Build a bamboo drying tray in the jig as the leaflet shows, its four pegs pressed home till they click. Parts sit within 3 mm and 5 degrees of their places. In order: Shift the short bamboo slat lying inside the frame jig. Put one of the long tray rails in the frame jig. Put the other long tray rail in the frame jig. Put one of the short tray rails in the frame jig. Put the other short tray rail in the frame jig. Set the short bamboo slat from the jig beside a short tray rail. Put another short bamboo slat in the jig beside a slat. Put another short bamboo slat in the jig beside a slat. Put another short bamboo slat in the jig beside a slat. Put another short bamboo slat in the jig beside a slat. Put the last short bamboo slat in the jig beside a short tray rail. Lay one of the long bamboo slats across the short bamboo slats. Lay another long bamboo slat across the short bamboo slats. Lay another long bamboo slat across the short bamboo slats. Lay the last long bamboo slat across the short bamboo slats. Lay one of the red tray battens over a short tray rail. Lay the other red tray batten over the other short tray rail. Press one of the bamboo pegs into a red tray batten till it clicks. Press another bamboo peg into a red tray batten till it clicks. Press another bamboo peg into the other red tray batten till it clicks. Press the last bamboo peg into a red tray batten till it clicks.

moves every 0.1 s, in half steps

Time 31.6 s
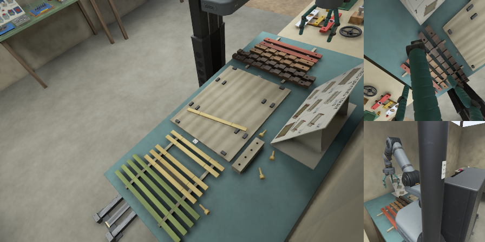C552 R632661479500600499430500428128e597563521

hold
B500498500
B500492500
B500483500
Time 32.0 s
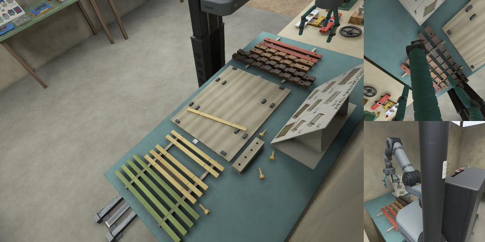C552 R631661478500600499430500428128e597563520

B500474500
B500467500
B500459500
B500453500
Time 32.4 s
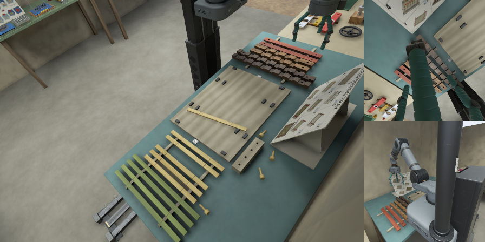C552 R619661466500600499430499428128e587563510

B500447500
B500443499
B500439499
B500435500
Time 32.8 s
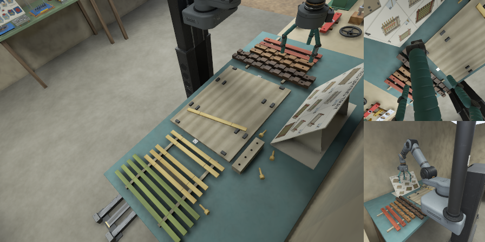C552 R603661450500600499430500429128e569563492

B501432500
B501432500
B500432500
B500432500
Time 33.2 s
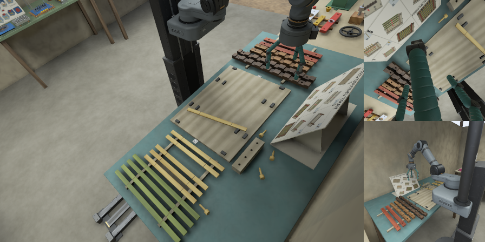C552 R582661427500600499430500429128e548563470

B500434500
B500437499
B500441499
B500445500
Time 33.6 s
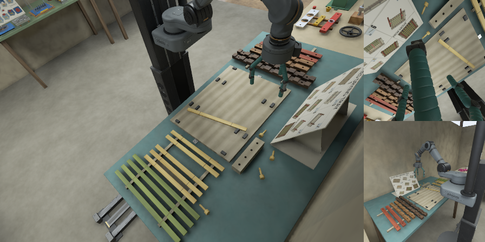C552 R561661407501600499430500429128e527563449

B500451500
B501457500
B501464500
B499471500
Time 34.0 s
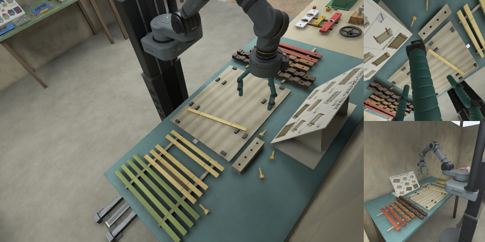C552 R547661392501600500430500429128e514563435

B500480500
B501488500
hold
hold
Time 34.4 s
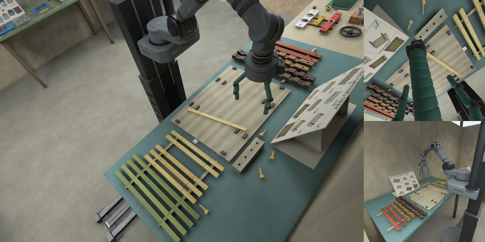C552 R544661388501600499430500429128e509563431

hold
hold
hold
hold
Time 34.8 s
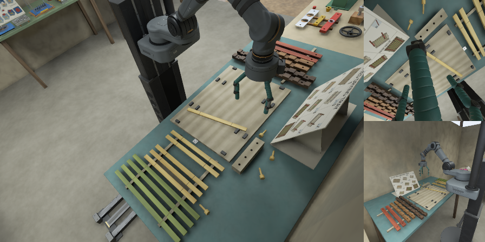C552 R544661389500600499430500429128e510563431

hold
hold
R500504500
R500516500e500516500
R500532500e500532500
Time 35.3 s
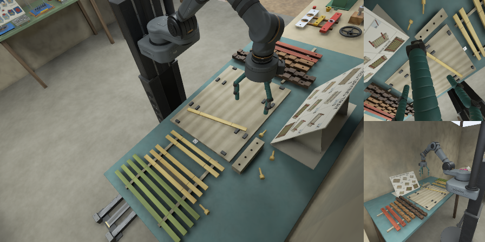C552 R544662389501600499430500429128e510564431

R500544500e500542500
R500552500e502544498
R500548500e502542498
R500538500e500538500
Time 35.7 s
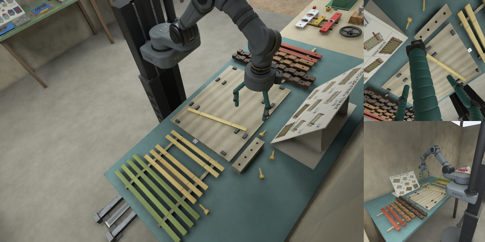C552 R544673389500600499430500429128e510573431

R500534500e498538502
R500540500e500542500
R500544498e500542500
R502540498e500540500
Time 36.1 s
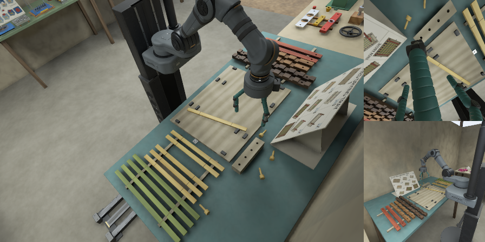C552 R544682389500600499430500429128e510582431

R500534500e498538502
R500526502e496536504
R500512500
hold
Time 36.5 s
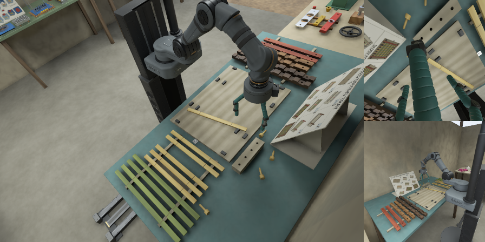C552 R544687389500600499430500429128e509589431

hold
hold
hold
R485496511500506500460
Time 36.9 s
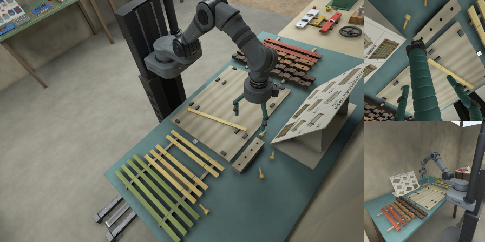C552 R544687389500600499430500429128e510589431

R470490522500514500460
R458486529500524500460
R449488534500530500460
R449494534502534502460
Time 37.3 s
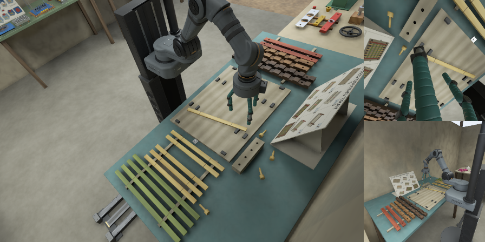C552 R535685395501600499419500441105e504583437

R451496534502536502460
R453498532502536502460
R453498532502536502460
R453500530502536500465
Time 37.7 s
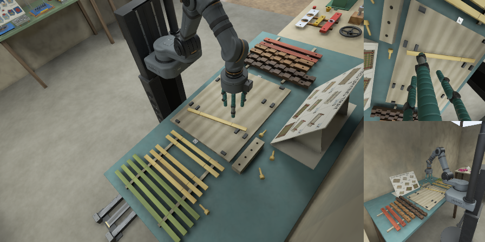C552 R523684403500600499405500470064e498578443

R453502532502538500500
R449506536500538502500
R447512538500534502500
R449528536502528502500
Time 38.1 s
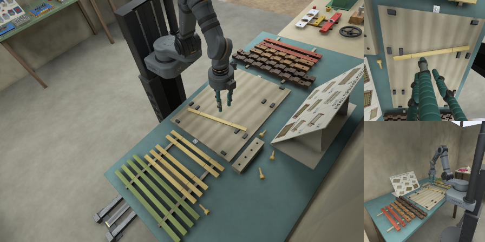C552 R513686410501600499400501494043e492574450

R451546532502520502500
R466556523
R481560514
R489560507
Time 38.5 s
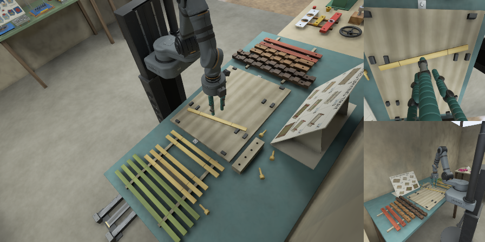C552 R505699415500600500400500503043e492576446

R496556502500500500500
R500548500
R500536502
R500520500
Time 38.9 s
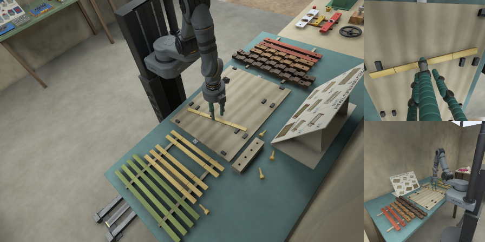C552 R505709415500600500400500503043e495581437

hold
hold
hold
R498508500
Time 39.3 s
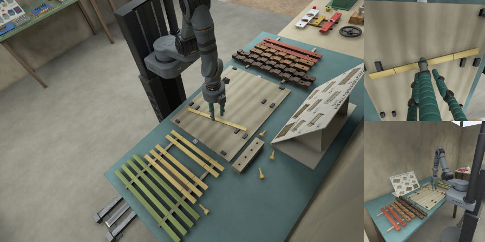C552 R505710415500600500400500503043e496581436

R496516500498500500500
R496518498
R500516500
R500510500
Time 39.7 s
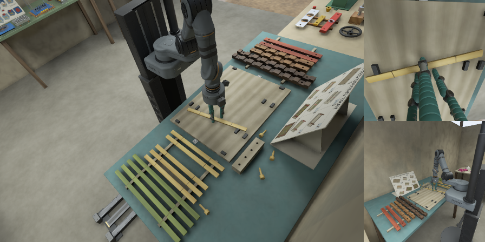C552 R504713415500600499400500503043e497583433

hold
hold
R500500500500500500477
hold
hold
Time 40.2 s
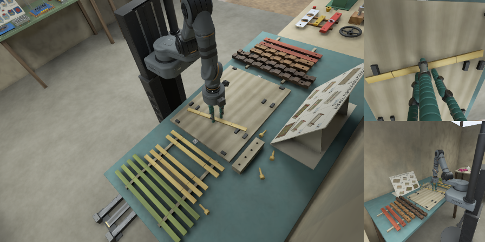C552 R504713415500600499400500503035e497584433

hold
hold
hold
hold
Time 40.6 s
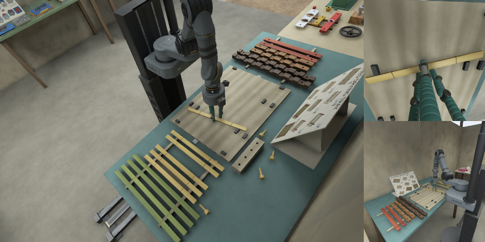C552 R504713415500600499400500503030e497584433

hold
R500496500
R500484500
R500474500500498500500
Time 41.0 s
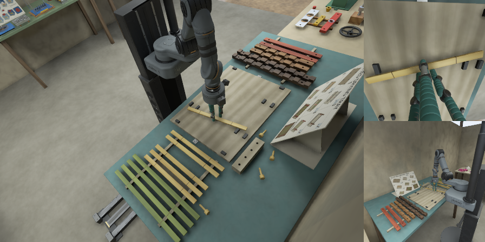C552 R504711415500600499400500503030e496583434

R502474504500494500500
R507480509500490500500
R515486515500482500500
R520490520500472500500
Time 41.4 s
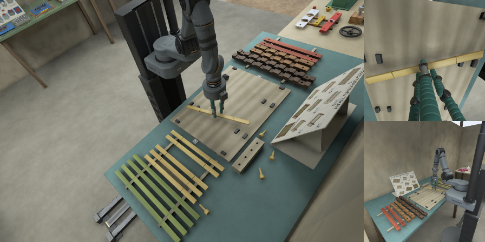C552 R506707417500600499400500492030e496579440

R522494522502466500500
R522496522502464500500
R520498522500466500500
R520500522500468500500
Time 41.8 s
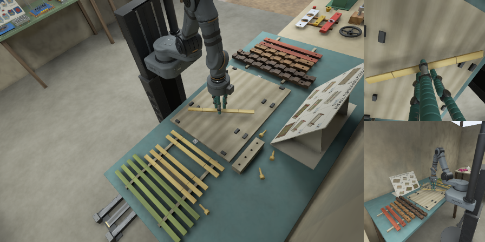C552 R511706422500600499406500466030e499578443

R518500520502470500500
R519500518502470500500
R520502520502468500500
R522504524500468500500
